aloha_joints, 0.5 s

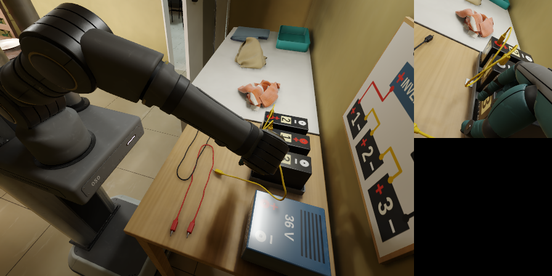R joints 8 52 17 74 34 60 -84, 527 150 122, -26 12 -96, 29 95 4, 20, tips 13 17 105, 13 62 105, 5 37 62. Torso joints 581. Base. Camera 532 -217 545, -22 67 -71, 95 32 2
[0.145, 0.901, 0.293, 1.298, 0.597, 1.054, -1.464, 0.25, 0.013, 0.017, 0.105, 0.013, 0.062, 0.105, 0.005, 0.037, 0.062, 0.581, 0.000, 0.000, 0.000]

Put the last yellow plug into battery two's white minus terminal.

[0.090, 1.257, 0.254, 0.889, 0.530, 1.405, -1.319, 0.25, 0.012, 0.017, 0.104, 0.013, 0.061, 0.105, 0.005, 0.037, 0.063, 0.581, 0.000, 0.000, 0.000]
